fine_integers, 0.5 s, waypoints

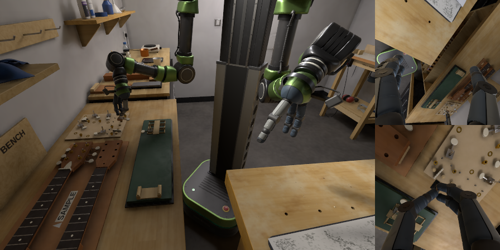R 438 -368 110, 21 -13 -97, -16 -98 10, 0, tips 0 -7 145, 12 8 147, -12 4 145. L 441 323 273, 27 -9 -96, 91 -31 29, 126, tips 0 75 145, 12 -74 147, -12 -74 147. Base. Camera 880 360 557, -67 -49 -56, -58 81 -2
43820,-36806,11009,29993,-2212,3329,0,0,-690,14516,1152,774,14689,-1151,383,14530,44065,32318,27327,23497,16875,2463,12610,0,7518,14543,1152,-7409,14653,-1151,-7409,14653,0,0,0

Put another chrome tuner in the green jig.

35723,-20421,10811,30795,16,1572,0,0,-248,14319,1152,156,14489,-1152,354,14489,44051,32374,27318,23489,16869,2465,12610,0,7519,14542,1151,-7410,14652,-1152,-7410,14652,10,-10,5
